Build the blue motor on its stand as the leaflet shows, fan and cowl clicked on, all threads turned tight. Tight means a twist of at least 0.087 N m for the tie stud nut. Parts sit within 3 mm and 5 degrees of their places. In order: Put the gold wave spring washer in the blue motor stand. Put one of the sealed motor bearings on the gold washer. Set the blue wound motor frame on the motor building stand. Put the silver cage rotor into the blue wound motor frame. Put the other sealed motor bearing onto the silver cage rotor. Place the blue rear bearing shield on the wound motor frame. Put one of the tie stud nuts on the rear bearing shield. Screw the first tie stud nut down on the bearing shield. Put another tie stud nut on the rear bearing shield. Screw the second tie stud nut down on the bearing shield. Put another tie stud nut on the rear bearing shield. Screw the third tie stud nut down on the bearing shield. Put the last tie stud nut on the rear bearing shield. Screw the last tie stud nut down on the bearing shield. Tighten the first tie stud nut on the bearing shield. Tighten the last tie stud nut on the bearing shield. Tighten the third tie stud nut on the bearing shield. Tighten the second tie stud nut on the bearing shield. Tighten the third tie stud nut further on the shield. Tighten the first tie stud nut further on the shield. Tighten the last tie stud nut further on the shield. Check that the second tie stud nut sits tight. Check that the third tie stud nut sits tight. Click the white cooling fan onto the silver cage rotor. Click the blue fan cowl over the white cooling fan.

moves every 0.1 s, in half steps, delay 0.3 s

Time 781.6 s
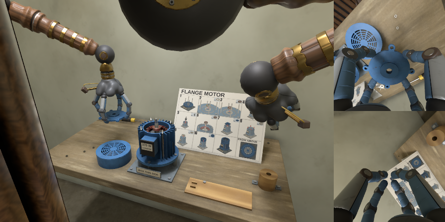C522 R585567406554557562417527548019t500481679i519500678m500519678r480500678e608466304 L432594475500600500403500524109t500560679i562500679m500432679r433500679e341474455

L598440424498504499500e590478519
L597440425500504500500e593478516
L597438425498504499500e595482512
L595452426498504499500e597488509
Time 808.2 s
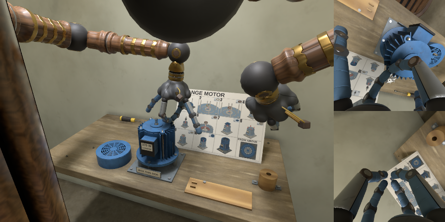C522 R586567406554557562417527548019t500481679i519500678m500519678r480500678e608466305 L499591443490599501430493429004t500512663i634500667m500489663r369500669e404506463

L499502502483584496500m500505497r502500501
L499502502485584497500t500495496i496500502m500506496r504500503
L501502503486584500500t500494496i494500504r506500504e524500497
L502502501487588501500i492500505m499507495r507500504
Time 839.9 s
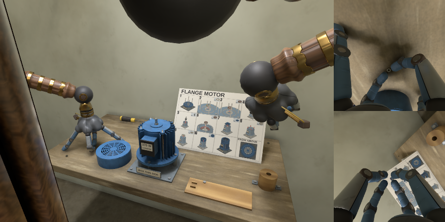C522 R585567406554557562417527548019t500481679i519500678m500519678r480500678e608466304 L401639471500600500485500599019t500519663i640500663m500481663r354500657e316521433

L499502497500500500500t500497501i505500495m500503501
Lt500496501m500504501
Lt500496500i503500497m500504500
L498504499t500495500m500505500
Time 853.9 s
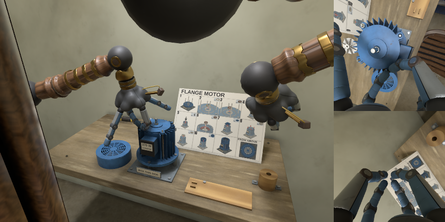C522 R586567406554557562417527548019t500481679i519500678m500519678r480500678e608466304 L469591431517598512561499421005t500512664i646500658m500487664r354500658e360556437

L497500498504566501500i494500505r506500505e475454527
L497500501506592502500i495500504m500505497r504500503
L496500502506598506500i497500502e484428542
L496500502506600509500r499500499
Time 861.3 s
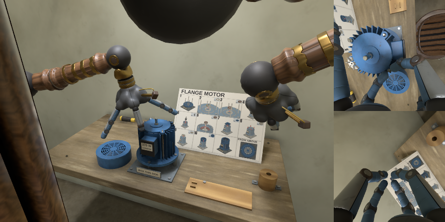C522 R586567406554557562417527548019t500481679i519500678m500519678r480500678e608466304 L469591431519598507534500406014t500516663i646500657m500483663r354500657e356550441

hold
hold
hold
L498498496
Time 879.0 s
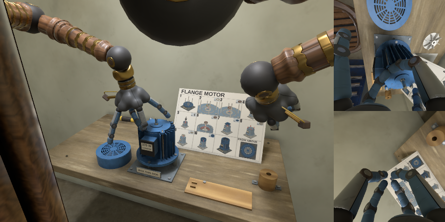C522 R586567406554557562417527548019t500481679i519500678m500519678r480500678e608466304 L469591431519598508461500592004t500512663i629500671m501489662r377500674e366488464

L500500500507584507500i495500502m498508495r504500502
L500500500509586511500
L501500498511590512500
L501502498514596512500
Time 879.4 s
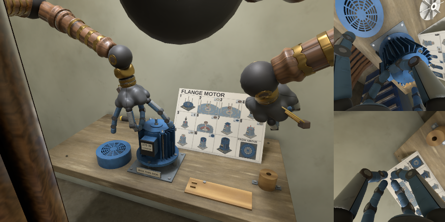C522 R585567406554557562417527548019t500481679i519500678m500519678r480500678e608466304 L469591431517598500525495597004t500512663i620500675m501489662r382500676e370475464

L501502498517602511500e563460496
L501500498521606509500
L499500497517580507500
L499502497508536503500
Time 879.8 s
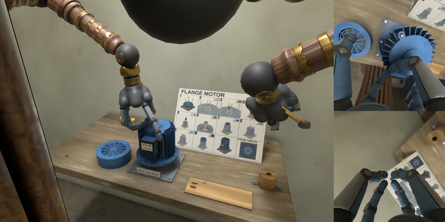C522 R586567406554557562417527548019t500481679i519500678m500519678r480500678e608466304 L469591431508600501582493557004t500511663i617500676m500488663r384500677e380466464

hold
hold
L498500499500500500500
hold
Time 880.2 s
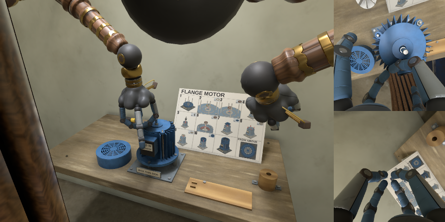C522 R586567406554557562417527548019t500481679i519500678m500519678r480500678e608466304 L469591431506600507599493512004t500511663i617500676m500488663r384500677e389459463

hold
hold
hold
Lt500497498m499505497
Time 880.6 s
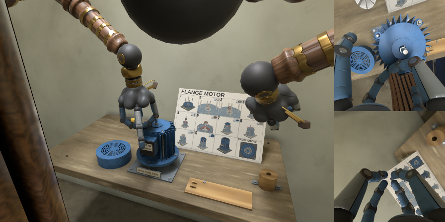C522 R586567406554557562417527548019t500481679i519500678m500519678r480500678e608466304 L469591431506600507599493512004t500511663i617500676m500488663r384500677e389459463

L499502497500496500500t500499500m500501500
Lt500501500m500499500
L499502497498490499500t500502500m500498500
L498502499491452496500t500503500m500497500
L497500501482410491500t500504500m499497500e455538506
L496500502482396488500m499496500
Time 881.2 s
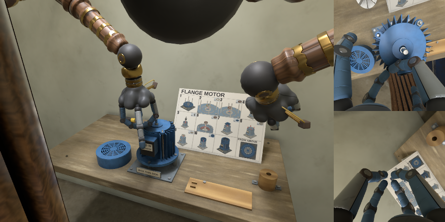C522 R586567406554557562417527548019t500481679i519500678m500519678r480500678e608466304 L469591431506600507599494513004t500511663i617500676m500488663r384500677e389459463

L496500499482398488500t500502500
L497500498486404488500t500501500i507500497r493500497e447548504
L495500497491410489500t500501500i516500491m500500501r483500491
L497498498493412488500i517500490m500501500r480500488
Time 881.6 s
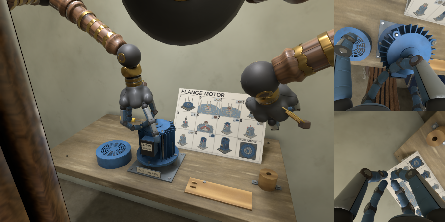C522 R586567406554557562417527548019t500481679i519500678m500519678r480500678e608466304 L469591431509600500577493564012t500515663i617500676m500484663r384500677e381466464

L497500498494414491500i516500489r481500486e467552500
L497500498494416494500i513500490r487500490
L498500496494414494500i510500492r491500493
L498500496495412497500r495500496e494556501
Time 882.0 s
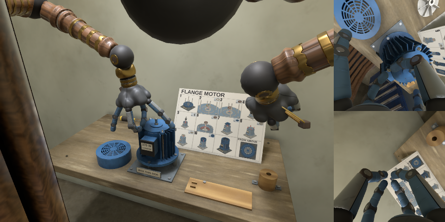C522 R586567406554557562417527548019t500481679i519500678m500519678r480500678e608466304 L469591431518598501516496599014t500516663i630500669m500483663r370500670e369477464

L499498497494410498500i504500497r497500498
L499498497493404500500i503500498
L501500498490400501500e518560498
L500500500486394500500
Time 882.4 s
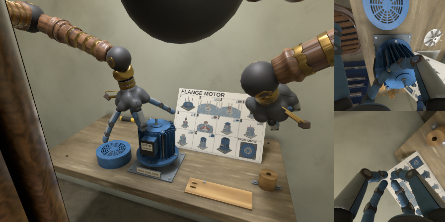C522 R586567406554557562417527548019t500481679i519500678m500519678r480500678e608466304 L469591431518598509452501588014t500517663i643500659m500483663r356500659e366489464

L497500501481390500500e502564489
L497500501478388497500
L497500501477388495500e480570480
L496500499479388491500
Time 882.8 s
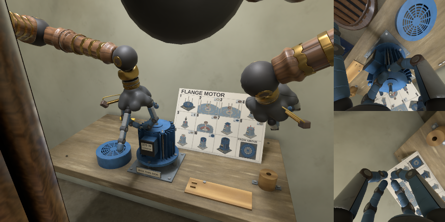C522 R586567406554557562417527548019t500481679i519500678m500519678r480500678e608466304 L469591431510599511405506530014t500517663i646500657m500483663r354500658e368502463

L496500499481390490500e461572469
L497500501483394486500
L497500501487396487500
L497500498491398489500e474574459
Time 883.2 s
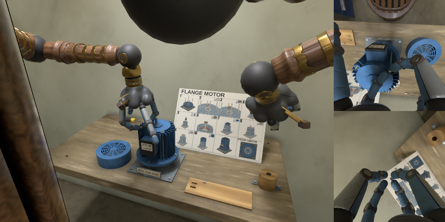C522 R586567406554557562417527548019t500481679i519500678m500519678r480500678e608466304 L469591431508600502416508447013t500517663i646500657m500484662r354500658e363518459

L498498496492400490500
L498498496494402491500e495566461
L498500496494402494500
L499500497495404497500e525564466
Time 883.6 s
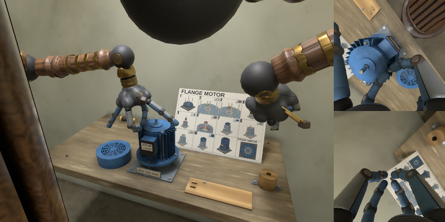C522 R585567406554557562417527548019t500481679i519500678m500519678r480500678e608466304 L469591431517599501480504402013t500517663i646500657m500484663r354500658e356535450

L498500499498434499500
hold
hold
L497500498500500500500
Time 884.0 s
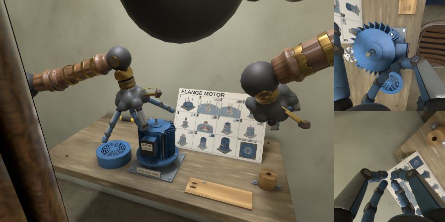C522 R586567406554557562417527548019t500481679i519500678m500519678r480500678e608466304 L469591431518598509552498415013t500517663i646500657m500484663r354500658e357550441

hold
Lt500499500m500501500
Lt500495500m500505500
L498498499
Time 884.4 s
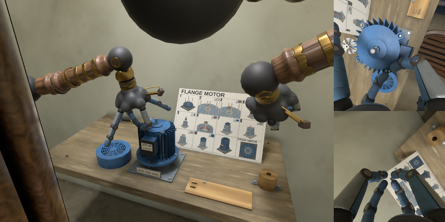C522 R586567406554557562417527548019t500481679i519500678m500519678r480500678e608466304 L469591431517598511562498421013t500517663i646500657m500484663r354500658e359552440

Lt500495500m500505500
Lt500495500m501499500
Lt500499499m501502498
Lt500498497i496500503m501506495r503500502
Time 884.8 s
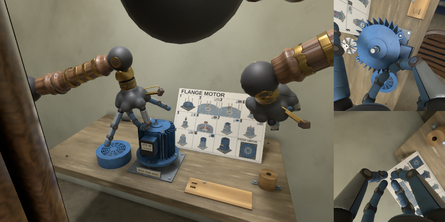C522 R586567406554557562417527548019t500481679i519500678m500519678r480500678e608466304 L469591431517598511562498421006t500512663i646500657m499487663r354500658e359552440

Li493500506r505500505
L497500498500502500500i492500506m500505497r508500506
L497498498503524499500t500498499i492500506r508500506
L497498498504550501500i492500506r508500506e480464520
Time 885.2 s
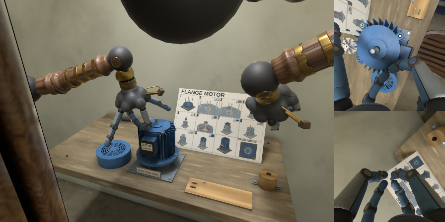C522 R586567406554557562417527548019t500481679i519500678m500519678r480500678e608466304 L469591431517598511562498421004t500511662i644500659m500487662r356500659e359552440

L496500499504562501500t500497498i492500505m500505497r508500505
L497500501503564502500i492500505m500506496r508500505
L497500501502564504500t500496498i492500505m499507496r508500505e491452528
L497500501504564505500t500496497i492500505m499508495r508500505
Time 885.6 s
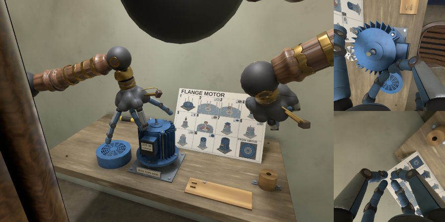C522 R586567406554557562417527548019t500481679i519500678m500519678r480500678e608466304 L469591431519598509540501409004t500511662i634500667m500488662r365500666e357548442

L497500501504564505500i492500505m499509494r508500505
L499500502504566505500t500495496i491500504r509500504e510450528
L499500502506566506500i493500503r507500504
L499500502507564507500
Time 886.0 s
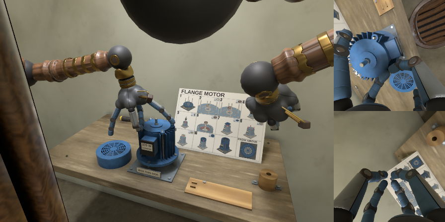C522 R586567406554557562417527548019t500481679i519500678m500519678r480500678e608466304 L469591430518598502492504400004t500511662i625500673m500488663r375500672e355538448

L500500500509564508500
L500500500509562508500i499500501m500508494r502500501e531452525
L500500500506542506500
L497500501503516502500
